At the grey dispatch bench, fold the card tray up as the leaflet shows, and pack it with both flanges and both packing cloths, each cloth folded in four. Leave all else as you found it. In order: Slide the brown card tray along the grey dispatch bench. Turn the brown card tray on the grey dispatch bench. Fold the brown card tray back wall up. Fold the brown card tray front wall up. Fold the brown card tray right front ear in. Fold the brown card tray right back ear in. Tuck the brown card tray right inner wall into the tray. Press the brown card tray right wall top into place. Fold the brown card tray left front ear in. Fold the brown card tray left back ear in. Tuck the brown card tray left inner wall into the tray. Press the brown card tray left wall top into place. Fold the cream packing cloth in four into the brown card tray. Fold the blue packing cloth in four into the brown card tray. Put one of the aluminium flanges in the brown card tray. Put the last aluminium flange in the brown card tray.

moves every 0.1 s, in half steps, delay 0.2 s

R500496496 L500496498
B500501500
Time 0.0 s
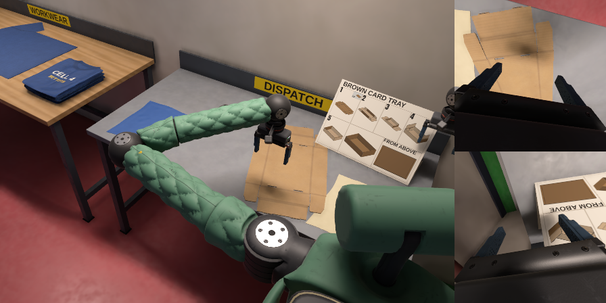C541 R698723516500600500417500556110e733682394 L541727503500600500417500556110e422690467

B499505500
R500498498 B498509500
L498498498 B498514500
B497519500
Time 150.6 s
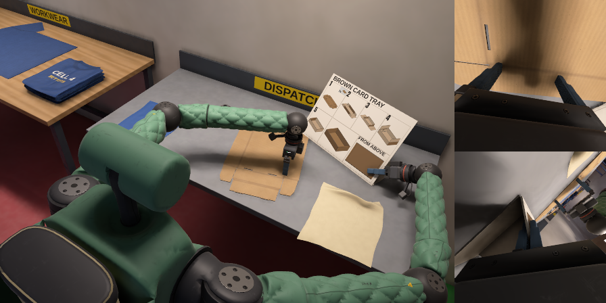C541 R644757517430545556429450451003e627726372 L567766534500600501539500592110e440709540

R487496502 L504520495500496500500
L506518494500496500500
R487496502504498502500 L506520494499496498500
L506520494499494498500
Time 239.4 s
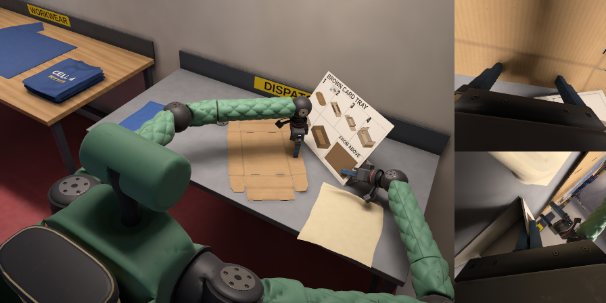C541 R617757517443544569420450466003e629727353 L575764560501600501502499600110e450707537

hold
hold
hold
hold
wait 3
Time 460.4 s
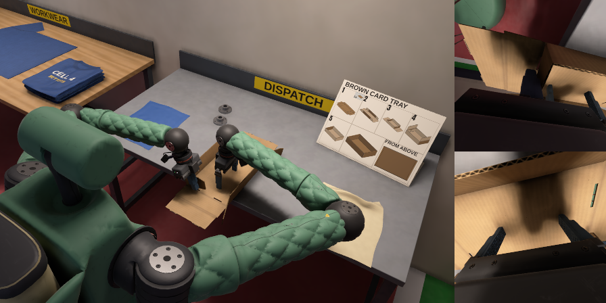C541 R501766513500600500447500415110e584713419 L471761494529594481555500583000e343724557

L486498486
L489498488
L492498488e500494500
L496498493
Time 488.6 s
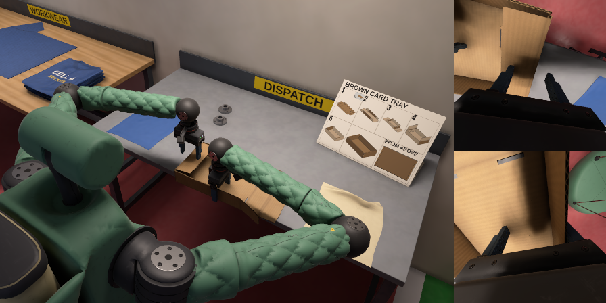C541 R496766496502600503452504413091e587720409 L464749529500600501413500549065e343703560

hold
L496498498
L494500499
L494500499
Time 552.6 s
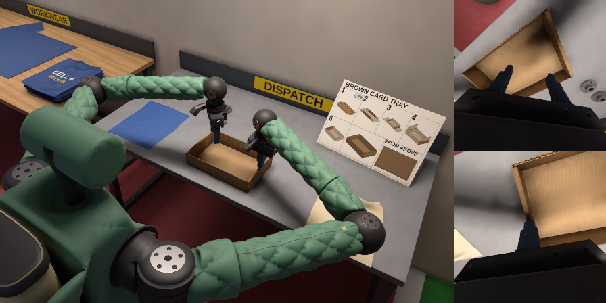C541 R534750515500600500417500556000e591707403 L489732539500600500480500598069e367695562

R499508498
R499510498
hold
hold
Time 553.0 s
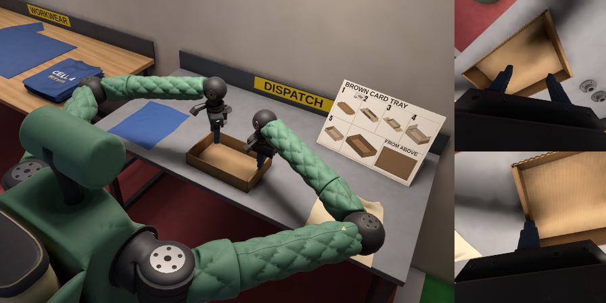C541 R534750515500600500417500556000e591707403 L489732538500600500480500598069e367695562

hold
hold
hold
R501488497500498500510 L499496498
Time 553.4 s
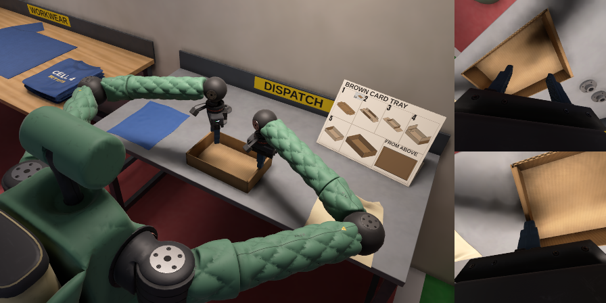C541 R534750515500600500417500556000e591708403 L489732539500600500480500598069e367696562

R502468496500494500509 L501496497500502500500
R507450493500488500500 L504494492
R513448487500484500507e504478495 L509492489500504500500
R523456480500480500500e507476486 L514492486502506499500
R534464475500476500509e509482477 L519494485502506499500
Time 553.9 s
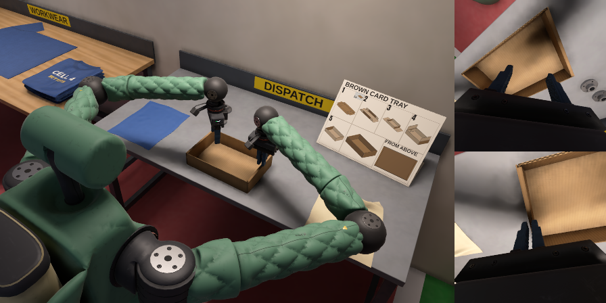C541 R535745514500600500414500552008e592705403 L490732538500600500481500598069e367695562

R542474469500472500500 L522494483500506500500
R549476465500470500507 L529494478500508500500e539496498
R554480462500468500500 L540494470500510500500
R555482460500468500506e510496454 L553494464500512500500
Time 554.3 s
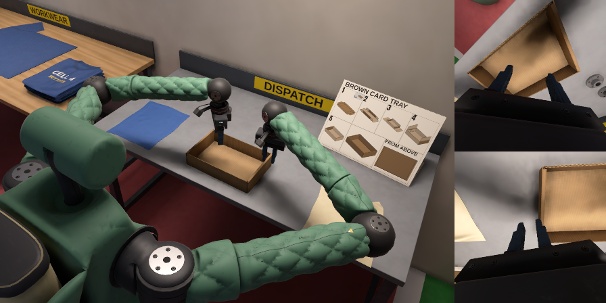C541 R542737509500600500407500536023e594701396 L494731535500600500485500599069e372695562

R556486462502468499500e509492456 L565494457499516498500
R554494462501470497504e509496456 L567496453499518498500
R550500464499470498500 L565500454500516500500
R548496468500470500505 L565496457500514500500
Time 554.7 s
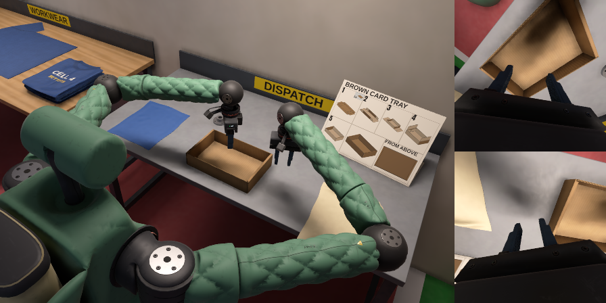C541 R554734501500600500401500513036e597699384 L505730528500600500495500600069e384692561

R547496466500468500500 L562496456502516499500
R546498464500466500505 L558498457502516499500
R549500462499464498500 L558500457499516498500
R552502463499464498504 L560502457499516498500
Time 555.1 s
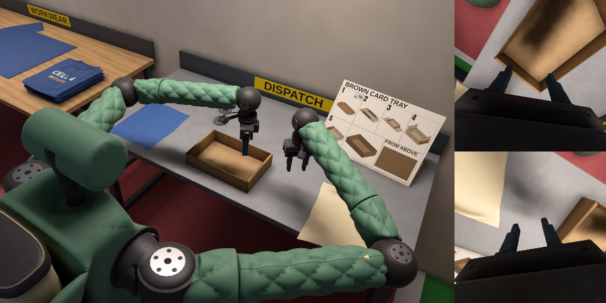C541 R565735494500600500401500490045e599699374 L520731518499600500506500600069e401693557

R549502465500464500500e502498463 L559506458500518500500e570502472
R550502464500462500504 L558506457500518500500
R549502462500462500500 L558506457502518499500
R551506461500462500503 L558510454501518497500
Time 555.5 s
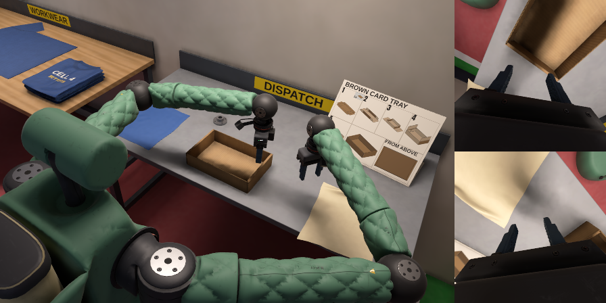C541 R577736486500600500407500463054e599699363 L533732509499600500519501598069e416693552

R551504461502466499500 L558508457499516498500
R552506463501466497504 L558510457500516500500
R552506463499466498500 L559512455500514500500e572504457
R551508461500468500500 L558512457502514499500
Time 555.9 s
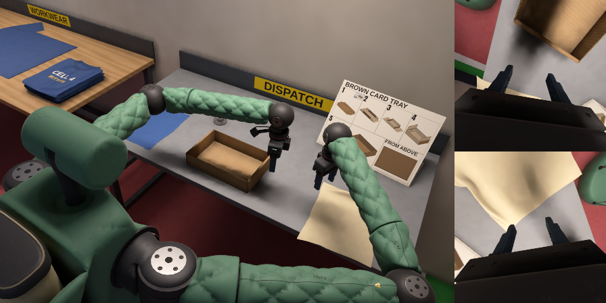C541 R588737478500600501421500439061e599699353 L546734500500600500532501595069e429694545

R549508462500472500500 L554512459501512497500
R549508465500474500504e497500471 L554516459499510498500
R549510465500476500500 L554516462500508500500
R550512464499480498500 L552516463502508499500
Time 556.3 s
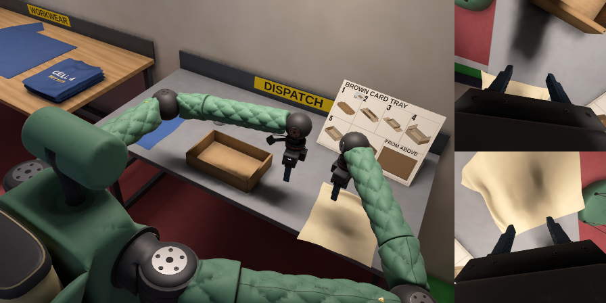C541 R600740469500600500437500422065e599699344 L559737490500600500541500591069e442694537

R549512462499484498500 L552516463
R547512466500488500500 L550520464499502498500e553514450
R547516466 L549526465e552516448
R547522469502498499500 L547534469e551520447
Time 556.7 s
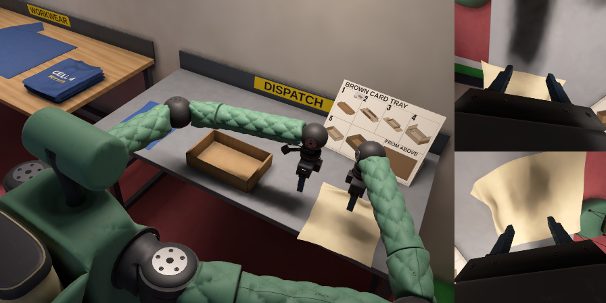C541 R613743461500600500451500413069e597698335 L573742481499600500546500589069e456697526

R543532471 L543540474
R539540476 L539540479
R529538483 L530534484
R521526488 L521524488
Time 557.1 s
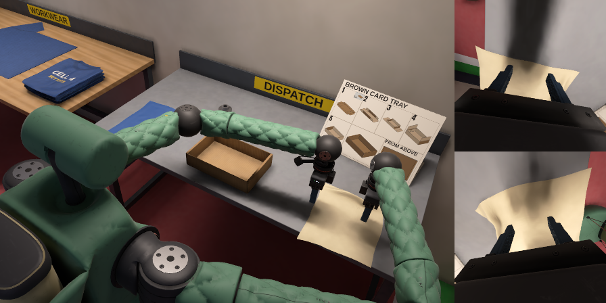C541 R622749455500600501453500412069e596698331 L582749476499600500546501589069e463699519

R510512493 L510510493
R501502497499500498500
hold
hold
